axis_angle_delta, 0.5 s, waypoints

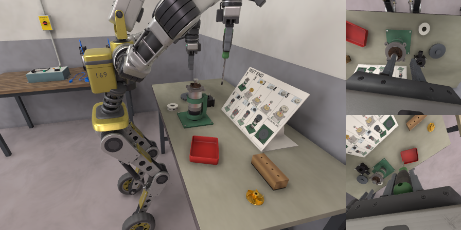R 374 -314 449, -1 0 -100, -49 -87 1, 32. L 370 -16 304, 0 0 -100, 30 95 0, 38. Base. Camera -27 -910 565, 27 83 -49, 95 -32 -2

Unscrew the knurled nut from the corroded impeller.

right position: 0.0 0.0 0.0; gripper: 2.3
left position: 1.5 -3.3 -1.3; rotation: -0.01 0.00 -1.00 38.4
base: 0.0 0.0 0.0
